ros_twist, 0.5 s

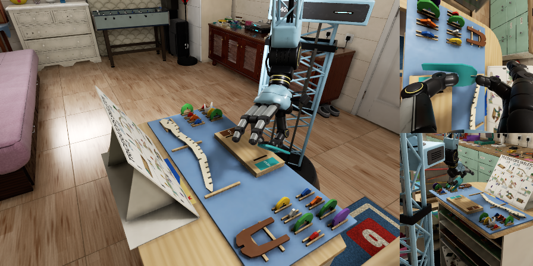R 672 40 926, 66 7 -75, 67 -50 55, 34, tips 0 -28 158, 30 95 176, 0 29 160, -30 96 175. Base. Camera 1263 129 1348, -74 -38 -56, -46 89 -1

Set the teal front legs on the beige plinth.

twist: {linear: {x: -0.031, y: 0.003, z: 0.010}, angular: {x: -0.14, y: -0.42, z: 0.54}}
gripper: {position: 0.019}
thumb: {thumb_x: 0.000, thumb_y: 0.000, thumb_z: 0.000}
index: {index_x: 0.000, index_y: 0.000, index_z: 0.000}
middle: {middle_x: 0.000, middle_y: 0.000, middle_z: 0.000}
ring: {ring_x: 0.000, ring_y: 0.000, ring_z: 0.000}
cmd_vel: {linear: {x: 0.000, y: 0.000}, angular: {z: 0.000}}
